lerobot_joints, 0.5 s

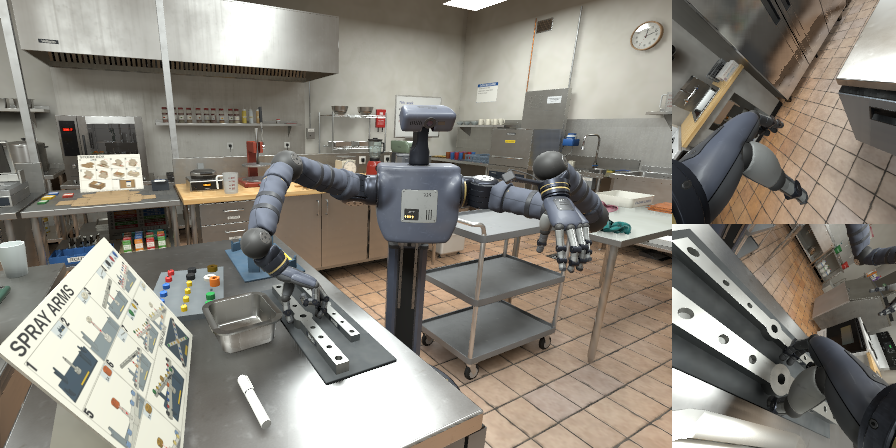R joints -62 142 19 66 0 72 39, 565 -338 933, 21 11 -97, -45 89 0, 59, tips 15 10 124, 24 84 125, 6 84 125, -10 40 66, -21 39 60. L joints 80 49 -52 107 62 -98 46, 563 237 1106, 0 0 -100, -100 0 0, 96, tips 15 12 123, 21 -106 124, 4 -106 125, -13 -107 122, -28 -104 102. Torso joints 669. Base. Camera 1385 -203 1392, -96 -7 -26, -7 100 1
{"right_j1.pos": -62.0, "right_j2.pos": 141.9, "right_j3.pos": 18.6, "right_j4.pos": 65.5, "right_j5.pos": -0.2, "right_j6.pos": 72.2, "right_j7.pos": 39.0, "right_grip.pos": 61, "right_thumb_x.pos": 14.9, "right_thumb_y.pos": 10.0, "right_thumb_z.pos": 124.1, "right_index_x.pos": 23.7, "right_index_y.pos": 83.6, "right_index_z.pos": 125.2, "right_middle_x.pos": 6.2, "right_middle_y.pos": 83.9, "right_middle_z.pos": 125.3, "right_ring_x.pos": -9.9, "right_ring_y.pos": 40.2, "right_ring_z.pos": 66.3, "right_little_x.pos": -21.4, "right_little_y.pos": 39.2, "right_little_z.pos": 59.9, "left_j1.pos": 79.7, "left_j2.pos": 48.8, "left_j3.pos": -51.6, "left_j4.pos": 107.4, "left_j5.pos": 62.0, "left_j6.pos": -97.6, "left_j7.pos": 46.5, "left_grip.pos": 100, "left_thumb_x.pos": 15.1, "left_thumb_y.pos": 12.0, "left_thumb_z.pos": 123.1, "left_index_x.pos": 21.1, "left_index_y.pos": -105.7, "left_index_z.pos": 124.2, "left_middle_x.pos": 4.0, "left_middle_y.pos": -106.2, "left_middle_z.pos": 125.3, "left_ring_x.pos": -12.5, "left_ring_y.pos": -106.9, "left_ring_z.pos": 121.5, "left_little_x.pos": -28.1, "left_little_y.pos": -104.4, "left_little_z.pos": 102.2, "t1.pos": 668.9, "forward.pos": 0.0, "left.pos": 0.0, "turn_left.pos": 0.0}

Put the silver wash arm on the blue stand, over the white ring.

{"right_j1.pos": -62.8, "right_j2.pos": 141.8, "right_j3.pos": 18.7, "right_j4.pos": 65.6, "right_j5.pos": -0.1, "right_j6.pos": 71.4, "right_j7.pos": 38.4, "right_grip.pos": 60, "right_thumb_x.pos": 14.9, "right_thumb_y.pos": 12.5, "right_thumb_z.pos": 124.1, "right_index_x.pos": 23.7, "right_index_y.pos": 81.7, "right_index_z.pos": 125.2, "right_middle_x.pos": 6.2, "right_middle_y.pos": 81.8, "right_middle_z.pos": 125.2, "right_ring_x.pos": -9.9, "right_ring_y.pos": 40.2, "right_ring_z.pos": 66.9, "right_little_x.pos": -21.0, "right_little_y.pos": 39.2, "right_little_z.pos": 60.2, "left_j1.pos": 79.7, "left_j2.pos": 48.8, "left_j3.pos": -51.7, "left_j4.pos": 107.4, "left_j5.pos": 62.0, "left_j6.pos": -97.6, "left_j7.pos": 46.5, "left_grip.pos": 100, "left_thumb_x.pos": 15.1, "left_thumb_y.pos": 12.0, "left_thumb_z.pos": 123.1, "left_index_x.pos": 21.1, "left_index_y.pos": -105.7, "left_index_z.pos": 124.2, "left_middle_x.pos": 4.0, "left_middle_y.pos": -106.2, "left_middle_z.pos": 125.3, "left_ring_x.pos": -12.5, "left_ring_y.pos": -106.9, "left_ring_z.pos": 121.5, "left_little_x.pos": -28.1, "left_little_y.pos": -104.4, "left_little_z.pos": 102.2, "t1.pos": 668.9, "forward.pos": 0.2, "left.pos": 0.0, "turn_left.pos": 0.0}
